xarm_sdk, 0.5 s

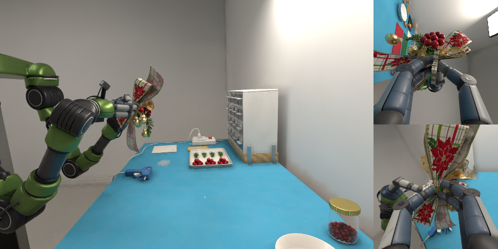R 597 -80 317, 60 80 -8, 74 -59 -31, 3, tips 0 -9 142, 12 16 147, -12 7 144. L 578 -29 311, 55 -84 4, 3 6 100, 1, tips 0 8 144, 12 -9 146, -12 -9 146. Camera 808 -790 364, -3 99 -17, 100 2 -6
right.set_servo_cartesian([597.3, -79.8, 317.1, -104.1, -71.2, -23.6])
right.set_gripper_position(24)
right.move_thumb(0.0, -9.4, 142.5)
right.move_index(11.5, 15.6, 147.0)
right.move_middle(-11.5, 6.8, 143.8)
left.set_servo_cartesian([578.1, -28.9, 311.0, 87.7, 3.2, 33.0])
left.set_gripper_position(4)
left.move_thumb(0.0, 8.4, 144.3)
left.move_index(11.5, -9.3, 146.4)
left.move_middle(-11.5, -9.2, 146.2)

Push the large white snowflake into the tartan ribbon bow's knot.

right.set_servo_cartesian([597.4, -79.7, 317.0, -104.2, -71.1, -23.6])
right.set_gripper_position(0)
right.move_thumb(0.0, 8.3, 133.4)
right.move_index(11.5, -4.7, 137.9)
right.move_middle(-11.5, -4.9, 138.5)
left.set_servo_cartesian([581.0, -25.4, 312.7, 88.8, 6.3, 26.5])
left.set_gripper_position(0)
left.move_thumb(0.0, -21.9, 124.0)
left.move_index(11.5, 16.0, 132.4)
left.move_middle(-11.5, 16.4, 132.1)
